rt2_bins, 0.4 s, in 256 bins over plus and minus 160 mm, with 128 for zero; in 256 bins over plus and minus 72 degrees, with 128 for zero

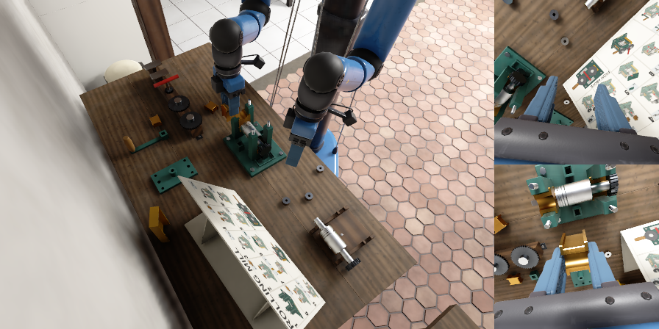R 468 -39 225, 7 3 -100, 35 94 6, 33. L 516 216 269, 22 0 -98, 92 34 20, 53. Base. Camera 909 389 880, -41 -34 -85, -62 78 -1

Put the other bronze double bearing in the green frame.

0 113 178 125 127 131 131 255 128 128 128 128 128 128 112 127 128 128
